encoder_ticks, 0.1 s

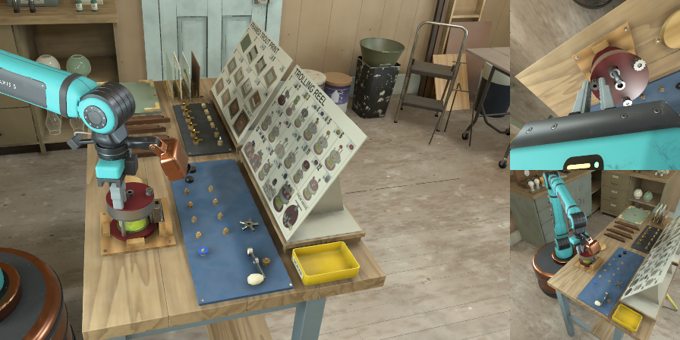R joints 53 -5 103 0 81 -16, 393 -438 114, 0 0 -100, 59 80 0, 16. Camera 114 -1252 742, 53 65 -54, 80 -60 6
2650,1996,3223,2049,2971,1861,16

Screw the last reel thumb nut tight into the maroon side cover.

2649,1995,3224,2049,2971,2240,0
